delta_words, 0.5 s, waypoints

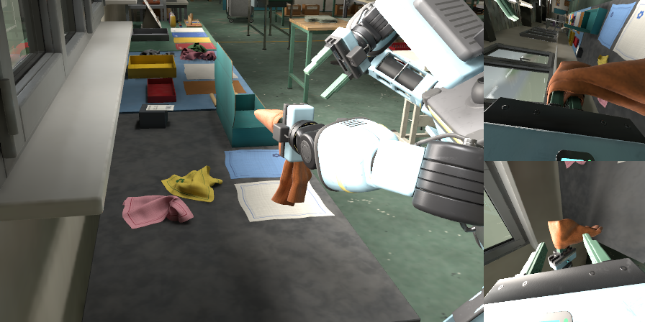R 181 279 1115, -70 64 -32, 58 77 26, 70. L 84 347 1031, -34 8 94, -2 100 -9, 5. Base. Camera 710, 1 40 92, 100 -2 0

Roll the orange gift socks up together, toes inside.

R right 0 L left 7 down 9 near 4 tipaway 4 ccw 5 tipright 21 open 2 B500500500
